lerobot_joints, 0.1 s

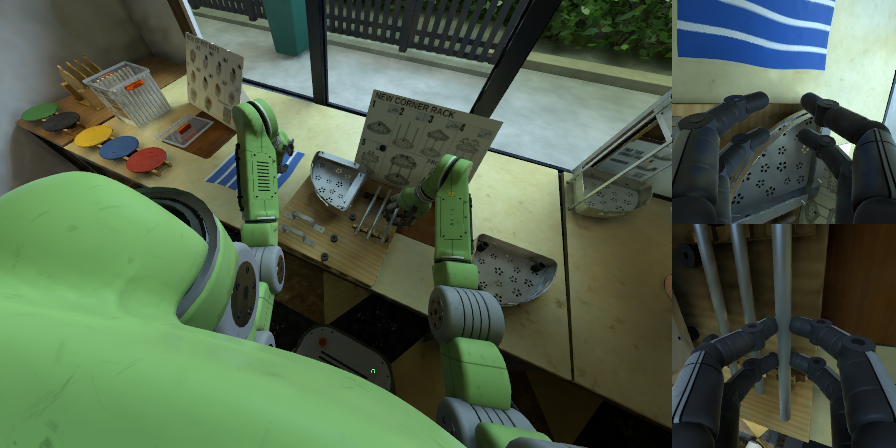R joints -19 6 68 32 158 121 -109, 552 46 58, 1 34 -94, 0 -94 -34, 6, tips 18 -11 146, 18 11 146, -18 11 146, -18 -11 146. L joints 29 -24 90 60 142 115 -59, 521 438 177, 47 25 -85, 86 7 50, 27, tips 18 21 147, 18 -21 147, -18 -21 147, -18 21 147. Torso joints 603. Base. Camera 95 32 675, 47 24 -85, 45 -89 0
{"right_j1.pos": -18.6, "right_j2.pos": 5.9, "right_j3.pos": 67.9, "right_j4.pos": 31.5, "right_j5.pos": 157.6, "right_j6.pos": 120.7, "right_j7.pos": -108.7, "right_grip.pos": 5, "right_thumb_x.pos": 18.4, "right_thumb_y.pos": -10.8, "right_thumb_z.pos": 145.8, "right_index_x.pos": 18.4, "right_index_y.pos": 11.1, "right_index_z.pos": 145.8, "right_middle_x.pos": -18.4, "right_middle_y.pos": 10.9, "right_middle_z.pos": 145.6, "right_ring_x.pos": -18.4, "right_ring_y.pos": -11.2, "right_ring_z.pos": 146.0, "left_j1.pos": 28.9, "left_j2.pos": -24.3, "left_j3.pos": 90.1, "left_j4.pos": 60.5, "left_j5.pos": 142.2, "left_j6.pos": 115.3, "left_j7.pos": -58.9, "left_grip.pos": 21, "left_thumb_x.pos": 18.4, "left_thumb_y.pos": 21.4, "left_thumb_z.pos": 146.7, "left_index_x.pos": 18.4, "left_index_y.pos": -21.2, "left_index_z.pos": 146.6, "left_middle_x.pos": -18.4, "left_middle_y.pos": -21.2, "left_middle_z.pos": 146.6, "left_ring_x.pos": -18.4, "left_ring_y.pos": 21.2, "left_ring_z.pos": 146.6, "t1.pos": 603.2, "forward.pos": 0.0, "left.pos": 0.0, "turn_left.pos": 0.0}

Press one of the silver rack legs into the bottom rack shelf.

{"right_j1.pos": -17.5, "right_j2.pos": 3.3, "right_j3.pos": 73.6, "right_j4.pos": 32.5, "right_j5.pos": 153.2, "right_j6.pos": 125.2, "right_j7.pos": -111.0, "right_grip.pos": 0, "right_thumb_x.pos": 18.4, "right_thumb_y.pos": 17.9, "right_thumb_z.pos": 127.6, "right_index_x.pos": 18.4, "right_index_y.pos": -28.7, "right_index_z.pos": 119.1, "right_middle_x.pos": -18.4, "right_middle_y.pos": -28.8, "right_middle_z.pos": 119.0, "right_ring_x.pos": -18.4, "right_ring_y.pos": 29.0, "right_ring_z.pos": 117.7, "left_j1.pos": 28.9, "left_j2.pos": -24.3, "left_j3.pos": 90.1, "left_j4.pos": 60.5, "left_j5.pos": 142.2, "left_j6.pos": 115.3, "left_j7.pos": -58.9, "left_grip.pos": 21, "left_thumb_x.pos": 18.4, "left_thumb_y.pos": 21.3, "left_thumb_z.pos": 146.7, "left_index_x.pos": 18.4, "left_index_y.pos": -21.4, "left_index_z.pos": 146.8, "left_middle_x.pos": -18.4, "left_middle_y.pos": -21.4, "left_middle_z.pos": 146.8, "left_ring_x.pos": -18.4, "left_ring_y.pos": 21.4, "left_ring_z.pos": 146.8, "t1.pos": 603.2, "forward.pos": 0.1, "left.pos": 0.1, "turn_left.pos": 0.0}
